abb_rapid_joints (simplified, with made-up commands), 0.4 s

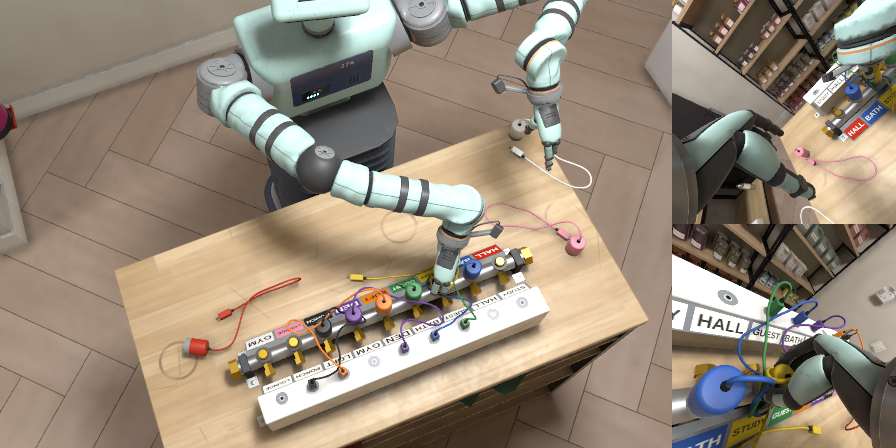R joints 110 5 -97 50 -136 109 -103, 575 58 100, 1 -1 -100, 70 -71 1, 27, tips 14 16 105, 19 55 105, 3 55 105. L joints 95 100 -61 122 117 -91 76, 441 309 279, 0 0 -100, -100 0 0, 52, tips 12 5 105, 13 -83 105, 6 -37 62. Torso joints 255. Base. Camera 970 -275 1572, -38 11 -92, 37 93 -4
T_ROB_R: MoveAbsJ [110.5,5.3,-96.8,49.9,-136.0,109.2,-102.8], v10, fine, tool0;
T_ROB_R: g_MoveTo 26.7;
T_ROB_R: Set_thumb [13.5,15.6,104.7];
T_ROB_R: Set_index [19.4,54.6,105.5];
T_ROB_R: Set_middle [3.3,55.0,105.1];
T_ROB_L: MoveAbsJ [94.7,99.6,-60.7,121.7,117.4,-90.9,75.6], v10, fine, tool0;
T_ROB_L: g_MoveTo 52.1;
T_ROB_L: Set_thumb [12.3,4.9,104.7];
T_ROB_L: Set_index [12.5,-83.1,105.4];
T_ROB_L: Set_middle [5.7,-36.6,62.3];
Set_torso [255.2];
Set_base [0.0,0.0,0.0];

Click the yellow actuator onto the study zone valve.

T_ROB_R: MoveAbsJ [111.5,5.8,-96.9,51.0,-135.4,110.0,-103.0], v20, fine, tool0;
T_ROB_R: g_MoveTo 11.8;
T_ROB_R: Set_thumb [15.7,48.0,93.8];
T_ROB_R: Set_index [17.3,38.0,99.6];
T_ROB_R: Set_middle [4.1,38.5,98.0];
T_ROB_L: MoveAbsJ [94.9,99.9,-60.5,121.9,117.7,-91.1,75.7], v10, fine, tool0;
T_ROB_L: g_MoveTo 52.4;
T_ROB_L: Set_thumb [12.4,5.6,104.1];
T_ROB_L: Set_index [12.7,-83.8,105.1];
T_ROB_L: Set_middle [5.7,-36.6,62.4];
Set_base [-0.1,-0.1,0.0];
